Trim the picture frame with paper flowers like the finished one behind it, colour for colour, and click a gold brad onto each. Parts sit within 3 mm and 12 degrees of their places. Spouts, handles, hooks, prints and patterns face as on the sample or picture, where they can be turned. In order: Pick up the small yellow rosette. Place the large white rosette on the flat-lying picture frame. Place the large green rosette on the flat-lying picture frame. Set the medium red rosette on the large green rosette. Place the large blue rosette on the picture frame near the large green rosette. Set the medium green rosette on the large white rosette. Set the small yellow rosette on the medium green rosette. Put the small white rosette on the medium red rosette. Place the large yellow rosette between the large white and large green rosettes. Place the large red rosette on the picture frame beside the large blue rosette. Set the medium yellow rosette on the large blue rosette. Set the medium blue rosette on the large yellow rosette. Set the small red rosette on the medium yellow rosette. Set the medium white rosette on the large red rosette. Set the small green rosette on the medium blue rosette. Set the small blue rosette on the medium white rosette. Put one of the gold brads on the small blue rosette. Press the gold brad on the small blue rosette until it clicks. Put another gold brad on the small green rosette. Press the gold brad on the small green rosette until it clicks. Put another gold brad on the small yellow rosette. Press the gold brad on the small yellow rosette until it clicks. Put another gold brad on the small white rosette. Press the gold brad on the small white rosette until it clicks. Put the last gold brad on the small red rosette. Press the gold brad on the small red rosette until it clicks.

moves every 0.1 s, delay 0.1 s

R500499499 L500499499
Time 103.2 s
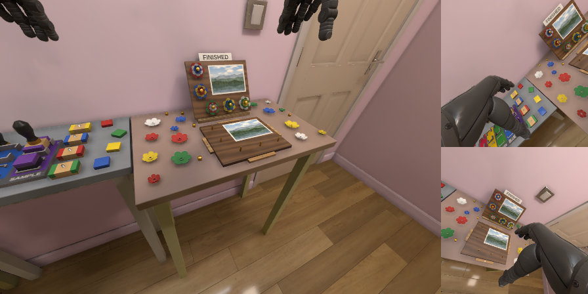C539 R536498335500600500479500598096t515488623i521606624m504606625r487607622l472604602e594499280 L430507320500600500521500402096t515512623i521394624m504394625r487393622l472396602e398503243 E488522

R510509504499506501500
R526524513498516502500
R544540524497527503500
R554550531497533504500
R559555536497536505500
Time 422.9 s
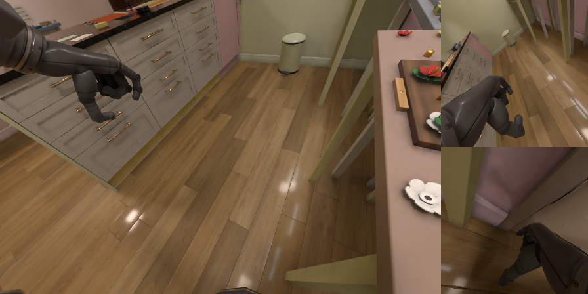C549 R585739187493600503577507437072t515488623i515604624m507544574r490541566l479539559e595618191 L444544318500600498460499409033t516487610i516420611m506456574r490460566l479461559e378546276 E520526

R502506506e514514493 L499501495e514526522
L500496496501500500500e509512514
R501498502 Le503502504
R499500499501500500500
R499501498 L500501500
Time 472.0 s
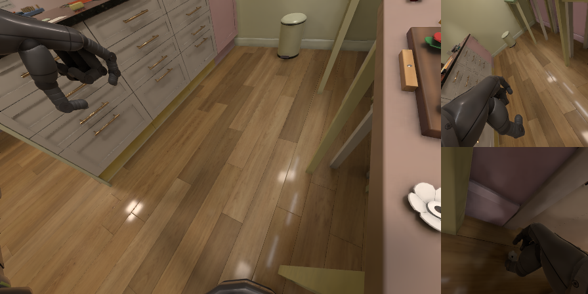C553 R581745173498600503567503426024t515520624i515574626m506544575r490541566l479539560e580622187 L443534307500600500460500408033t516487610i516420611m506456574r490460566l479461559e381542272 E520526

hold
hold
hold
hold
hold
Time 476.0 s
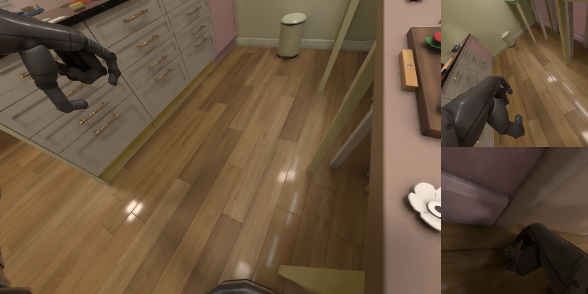C553 R580751166499600502550502413019t515523624i516571626m506544574r490541566l479539560e567625185 L443534307500600500460500408033t516487610i516420611m506456574r490460566l479461559e381542272 E520526

Rt500504500i500496500
Rt500502499i500497499m500500499r500500499l500500499
R500500500t500502499i500496499m500500498r500500498l500500498
Rm500500497r500500497
Rt500502500l500501498
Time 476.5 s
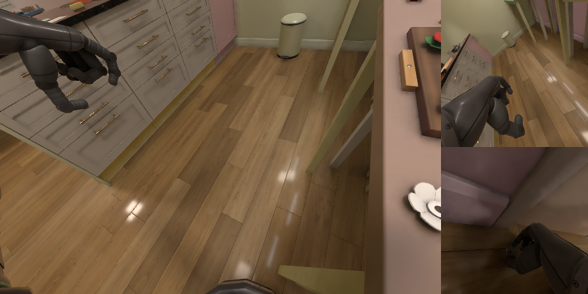C553 R581751166499600502550502413013t515527624i516566625m506544573r490541565l479539559e566626185 L443534307500600500460500408033t516487610i516420611m506456574r490460566l479461559e381542272 E520526

Rm500500498
Rr499500499
Rl500500499
R500499500r500500499
R500497500
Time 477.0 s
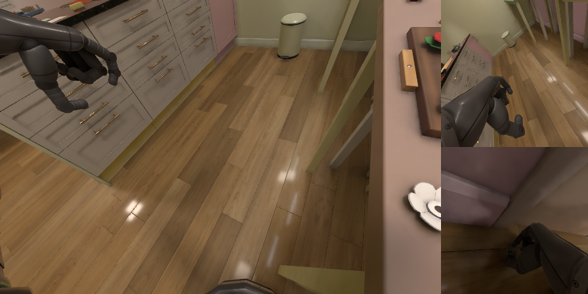C553 R581751166499600502550502413012t516528624i516565625m506544571r490541563l478540557e566626185 L443534307500600500460500408033t516487610i516420611m506456574r490460566l479461559e381542272 E520526

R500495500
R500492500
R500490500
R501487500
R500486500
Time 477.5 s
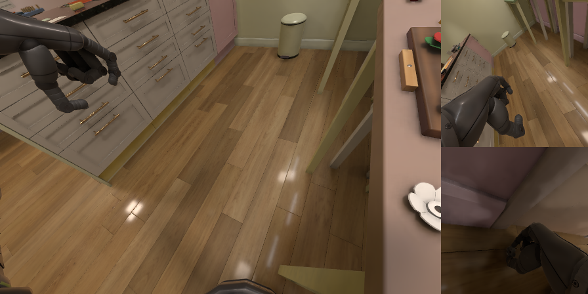C553 R581748166499600502550502413011t516528624i516565625m506544571r490541562l478540557e575623184 L443534307500600500460500408033t516487610i516420611m506456574r490460566l479461559e381542272 E520526

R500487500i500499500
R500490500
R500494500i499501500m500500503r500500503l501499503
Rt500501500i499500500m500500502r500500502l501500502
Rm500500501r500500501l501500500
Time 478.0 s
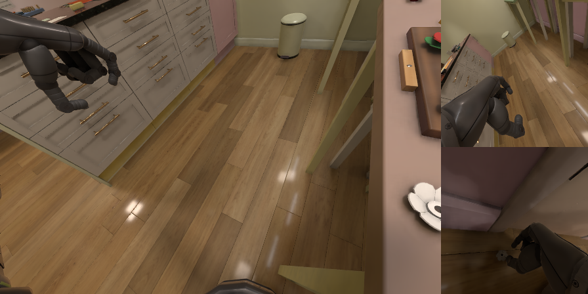C553 R581742166499600502550502413010t516529624i515564625m506544572r490540564l479539558e584620183 L443534307500600500460500408033t516487610i516420611m506456574r490460566l479461559e381542272 E520526

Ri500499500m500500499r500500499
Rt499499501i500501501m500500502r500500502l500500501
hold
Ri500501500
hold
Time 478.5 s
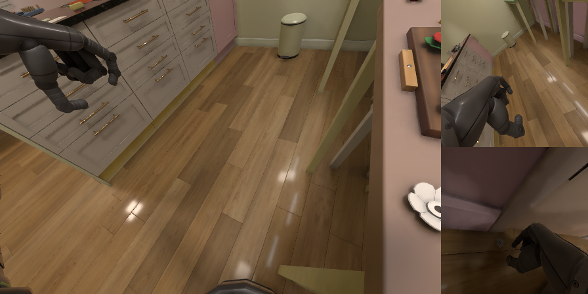C553 R581742166499600502550502413011t515528625i515566626m506543574r490540566l479539559e584620183 L443534307500600500460500408033t516487610i516420611m506456574r490460566l479461559e381542272 E520526

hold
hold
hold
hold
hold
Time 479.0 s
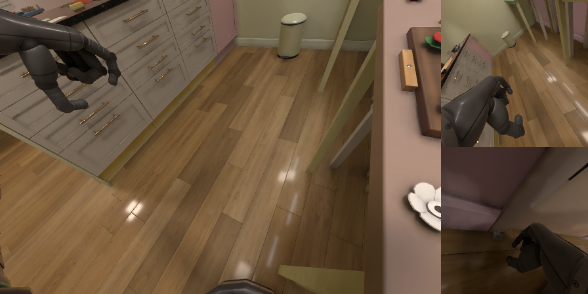C553 R581742166499600502550502413011t515528625i515566625m506544574r490540566l479539559e584620183 L443534307500600500460500408033t516487610i516420611m506456574r490460566l479461559e381542272 E520526

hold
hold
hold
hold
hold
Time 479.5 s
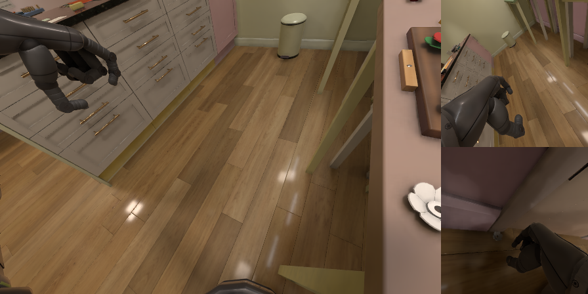C553 R581742166499600502550502413011t515528625i515566625m506544574r490540566l479539559e584620183 L443534307500600500460500408033t516487610i516420611m506456574r490460566l479461559e381542272 E520526

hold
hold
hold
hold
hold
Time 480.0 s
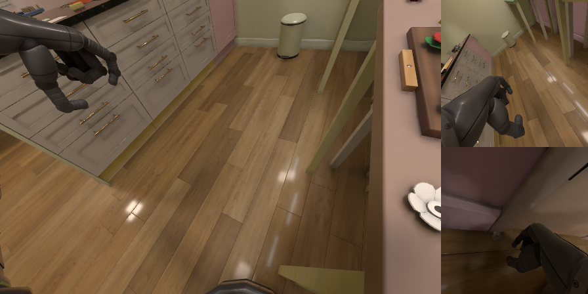C553 R581742166499600502550502413011t515528625i515566625m506544574r490540566l479539559e584620183 L443534307500600500460500408033t516487610i516420611m506456574r490460566l479461559e381542272 E520526

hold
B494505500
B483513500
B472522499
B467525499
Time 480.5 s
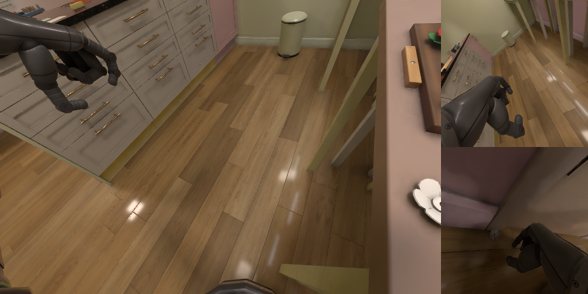C553 R577743163498600502550502413011t515528625i515566625m506544574r490540566l479539559e578619179 L440534305500600499460499408033t516487610i516420611m506456574r490460566l479461559e375542268 E520526

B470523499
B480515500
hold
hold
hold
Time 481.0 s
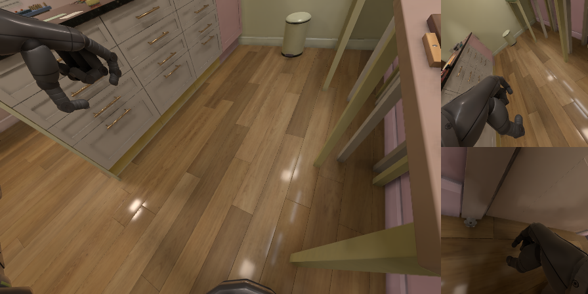C553 R579744165499600502550502413011t515528625i515566625m506544574r490540566l479539559e583621182 L442535306500600500460500409033t516487610i516420611m506456574r490460566l479461559e381543272 E520526

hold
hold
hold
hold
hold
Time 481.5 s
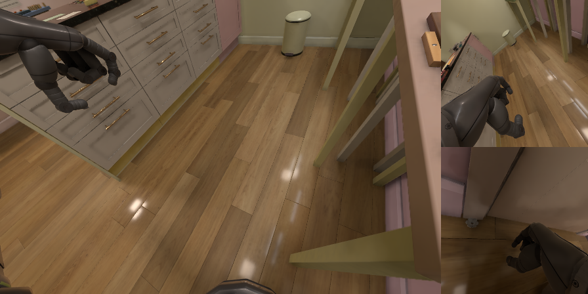C552 R579743165499600502550502413011t515528625i515566625m506544574r490540566l479539559e583620182 L442534307500600500460500409033t516487610i516420611m506456574r490460566l479461559e380543272 E520526

hold
R501500501t500498500i499502500
R501500502500499500500t500492500i499507500
R503500503501498500500t500487500i500513500
R504499504501497501500t500484500i500516500
R506500506501496501500t500483500i500517500
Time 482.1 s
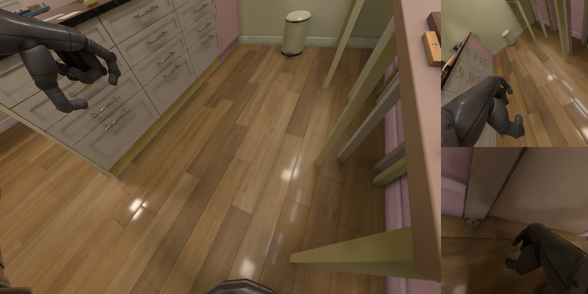C552 R580743166498600502551503414026t515519625i515575625m506544574r490540566l479539559e583620183 L442534307500600500460500409033t516487610i516420611m506456574r490460566l479461559e380543272 E520526

R507500509501494501500t500482500i500517500
R509501511501493501500t500482499i500516500
R511501512501493501500t500483498i500515499
R512501513502491501500i500510498
R513500514502490501500
